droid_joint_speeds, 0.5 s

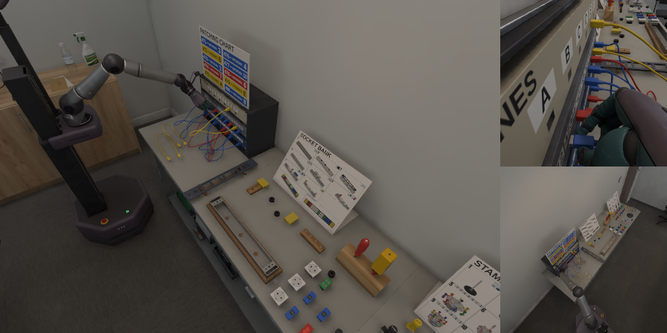R joints 23 54 17 65 102 -45 -39, 758 -273 939, 59 -10 -80, -9 -99 6, 0, tips 7 40 122, 16 62 126, 7 45 62, -10 43 56, -22 42 51. Torso joints 623. Base. Camera 159 -1588 1842, 40 59 -70, 84 -55 2

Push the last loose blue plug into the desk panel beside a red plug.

[0.14, -0.16, 0.03, 0.29, -0.03, 0.23, 0.04, 0.85, 0.009, -0.031, 0.006, -0.003, 0.023, 0.002, 0.000, -0.001, 0.013, 0.000, -0.004, 0.013, 0.000, -0.002, 0.008, 0.000, 0.001, 0.000, 0.000]
